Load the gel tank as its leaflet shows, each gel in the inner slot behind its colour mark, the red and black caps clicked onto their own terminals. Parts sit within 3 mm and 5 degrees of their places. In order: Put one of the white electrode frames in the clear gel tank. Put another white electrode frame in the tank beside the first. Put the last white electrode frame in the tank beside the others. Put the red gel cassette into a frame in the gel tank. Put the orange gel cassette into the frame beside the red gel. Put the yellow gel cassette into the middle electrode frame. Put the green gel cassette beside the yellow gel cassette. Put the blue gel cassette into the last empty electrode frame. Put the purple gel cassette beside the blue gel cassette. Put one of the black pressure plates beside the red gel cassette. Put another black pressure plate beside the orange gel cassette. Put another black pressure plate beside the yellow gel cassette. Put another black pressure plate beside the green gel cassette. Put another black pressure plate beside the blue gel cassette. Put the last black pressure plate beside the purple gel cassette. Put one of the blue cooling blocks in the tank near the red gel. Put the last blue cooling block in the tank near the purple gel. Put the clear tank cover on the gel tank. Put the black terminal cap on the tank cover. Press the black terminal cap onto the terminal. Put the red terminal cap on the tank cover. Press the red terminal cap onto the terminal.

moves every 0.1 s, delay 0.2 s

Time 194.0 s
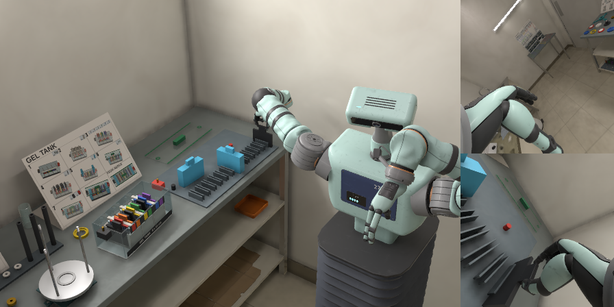C533 R527811788503598519419491557019t513517605i513561605m505537558e526737707 L581713499500600500562500578081t513510603i518411604m503410605e663702511

hold
R501487499m500500498
R500473499
R498461497
R494454492t500512498m500501499
R485456483
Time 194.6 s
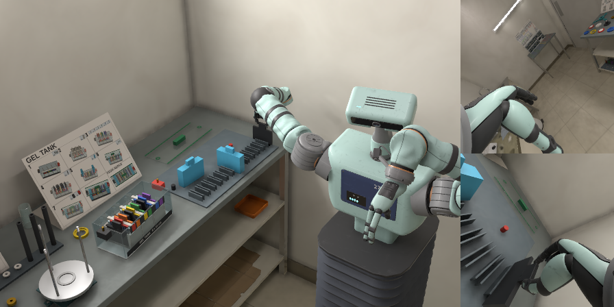C533 R527807788503598519419491557019t513517605i512561605m505537554e525735706 L581713499500600500562500578081t513510603i518411604m503410605e663702511

R476464475500499500500
R469477469
R465487465499499500500
R463493463499498500500
R464494463e466513461
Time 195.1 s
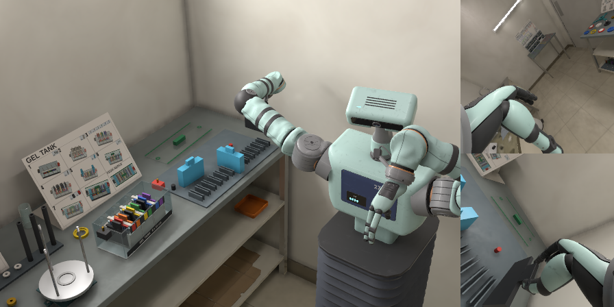C533 R518786779503598520418491557020t512517605i512561605m505538553e508732693 L581713499500600500562500578081t513510603i518411604m503410605e663702511

R465494463e470514460
R464495463499498500500
R464495463
R464494464500499501500
R464494464500499501500
